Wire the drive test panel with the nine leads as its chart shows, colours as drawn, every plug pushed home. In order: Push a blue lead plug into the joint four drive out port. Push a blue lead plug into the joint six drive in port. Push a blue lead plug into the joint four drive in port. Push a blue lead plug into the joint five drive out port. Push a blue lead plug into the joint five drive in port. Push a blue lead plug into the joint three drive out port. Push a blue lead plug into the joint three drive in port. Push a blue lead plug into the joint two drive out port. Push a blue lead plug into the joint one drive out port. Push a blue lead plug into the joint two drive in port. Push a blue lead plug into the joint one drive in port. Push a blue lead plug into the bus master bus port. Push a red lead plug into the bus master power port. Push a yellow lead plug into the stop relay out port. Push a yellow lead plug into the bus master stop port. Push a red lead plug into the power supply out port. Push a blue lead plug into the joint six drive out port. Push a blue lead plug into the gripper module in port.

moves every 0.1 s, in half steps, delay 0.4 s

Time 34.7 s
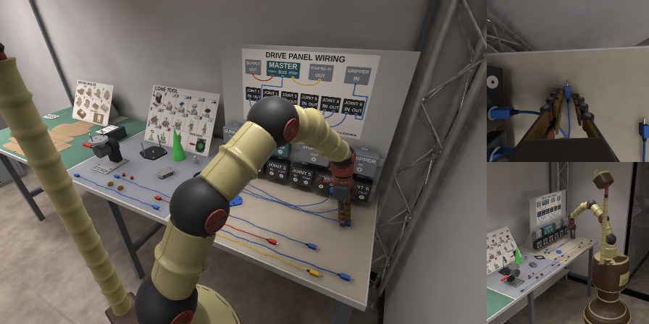C533 R592682423517598491453500412024e514556371

hold
hold
hold
hold
hold
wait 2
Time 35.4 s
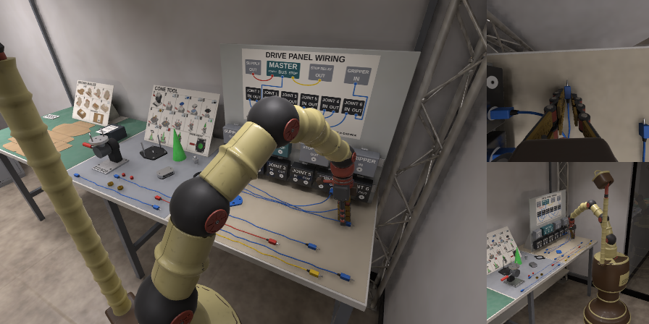C533 R592682423517598491453500412014e514556371

hold
R498484498
R498472500
R494464504500496500500
R490464505500490500500
R483468511500478500500
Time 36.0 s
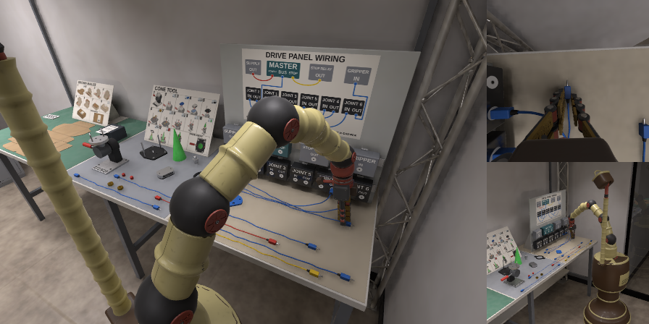C533 R592681423517598491453500412013e514556371

R479472515500464500500
R477474519500454500500
R477476519500446502500
R475480518500444502500
R477480519502444500500
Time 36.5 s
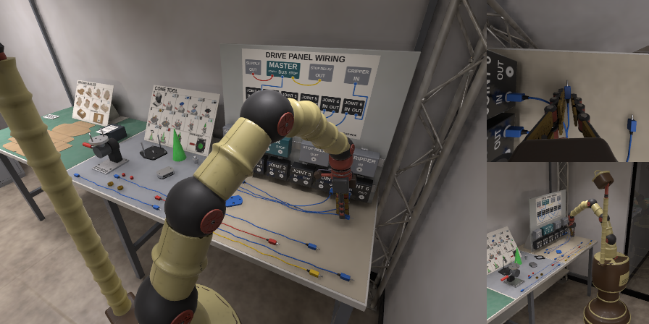C533 R590674425518598493464500407013e510552369

R475482518502444500500
R475482520500444500500
R473484520500444500500
R475484522500444500500
R475484522500444500500
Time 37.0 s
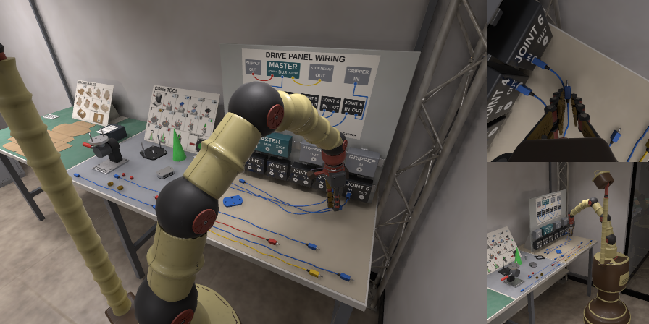C533 R584669430519598503514500401013e505547366

R475486522500444500500
R475488522500444500500
R476490525500446502500
R480494527502454502500
R486498529502466500500
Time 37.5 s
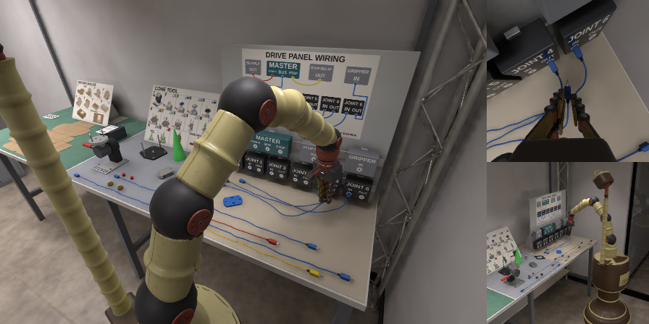C533 R577665437515598511561499421013e501544365

R492506528500480500500
R498512526500492500500
R505516522
R507512516
R506506506
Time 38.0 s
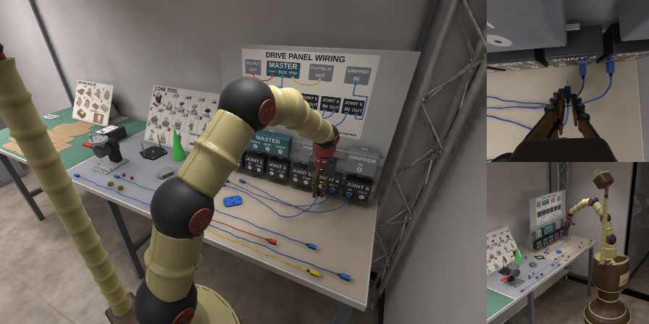C533 R572664444509598517588500452013e501545366

hold
hold
hold
hold
hold
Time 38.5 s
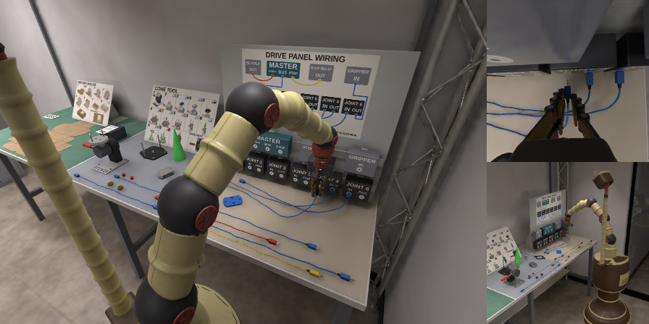C533 R573668449509598517588500453013e503548370

R500496496
hold
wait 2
R502496502
R506496506
R507496508
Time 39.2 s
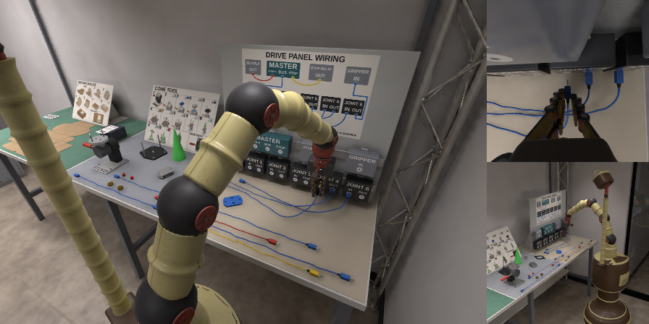C533 R573668449509598517588500453013e503548370

R507496510
R507496514
R509494517
R509496517502498498500
R511494517
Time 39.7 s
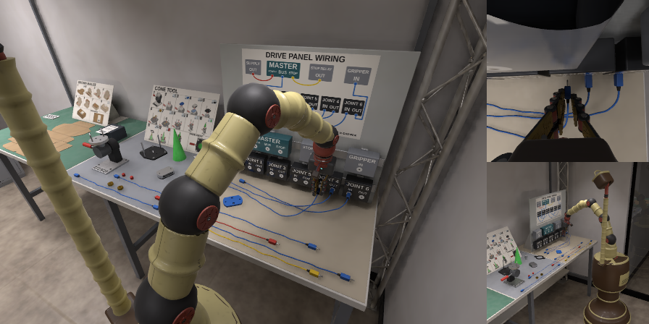C533 R574668451509598516588500453013e504549371

R513492521504500498500
R515492523
R513492521506500496500
hold
R504494504504502496500
